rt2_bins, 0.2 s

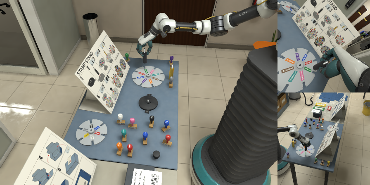R 503 -539 141, 0 -1 -100, 99 -11 0, 17, tips 15 31 124, 24 63 125, 6 63 125, -10 41 57, -22 41 51. Base. Camera 855 491 888, -20 -68 -71, -95 30 -1

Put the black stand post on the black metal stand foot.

0 139 165 133 129 129 177 249 128 128 128 128 128 128 128 128 128 128 130 127 128 128 128 128 128 128
